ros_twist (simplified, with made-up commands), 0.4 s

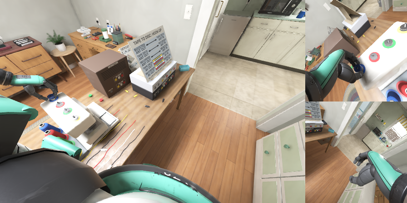R 314 -398 544, 14 0 -99, 99 0 14, 44, tips 16 17 125, 24 76 125, 6 76 125, -10 40 66, -21 39 59. L 248 659 263, 0 0 -100, -90 44 0, 25, tips 21 -26 124, 24 -66 126, 5 -66 125, -10 -43 56, -22 -42 51. Base. Head 20 48. Camera 93 27 643, 59 23 -77, 34 -94 -2

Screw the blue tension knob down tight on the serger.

right_twist: {linear: {x: 0.000, y: 0.000, z: 0.000}, angular: {x: 0.00, y: 0.00, z: 0.00}}
right_gripper: {position: 0.044}
right_thumb: {thumb_x: 0.000, thumb_y: 0.000, thumb_z: 0.000}
right_index: {index_x: 0.000, index_y: 0.000, index_z: 0.000}
right_middle: {middle_x: 0.000, middle_y: 0.000, middle_z: 0.000}
right_ring: {ring_x: 0.000, ring_y: 0.000, ring_z: 0.000}
right_little: {little_x: 0.000, little_y: 0.000, little_z: 0.000}
left_twist: {linear: {x: -0.001, y: -0.004, z: 0.001}, angular: {x: 0.02, y: 0.01, z: 0.51}}
left_gripper: {position: 0.031}
left_thumb: {thumb_x: -0.013, thumb_y: -0.003, thumb_z: 0.000}
left_index: {index_x: -0.002, index_y: -0.004, index_z: -0.002}
left_middle: {middle_x: 0.003, middle_y: -0.005, middle_z: 0.000}
left_ring: {ring_x: 0.000, ring_y: 0.007, ring_z: 0.020}
left_little: {little_x: -0.002, little_y: 0.002, little_z: 0.014}
cmd_vel: {linear: {x: 0.000, y: 0.000}, angular: {z: 0.000}}
head: {pan: 0.00, tilt: 0.00}
